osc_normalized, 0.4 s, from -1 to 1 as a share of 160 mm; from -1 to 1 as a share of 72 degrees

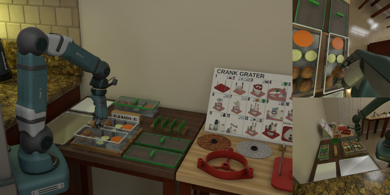R 336 161 100, -18 53 -83, -8 -85 -52, 17, tips 16 24 124, 15 67 125, 6 45 64. Base. Camera -136 -1217 797, 43 82 -38, 89 -46 -1

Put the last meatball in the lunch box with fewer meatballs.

[0.000, 0.000, -0.125, -0.002, -0.001, 0.000, 0.95, 0.000, 0.000, 0.000, 0.000, 0.000, 0.000, 0.000, 0.000, 0.000, 0.000, 0.000, 0.000]
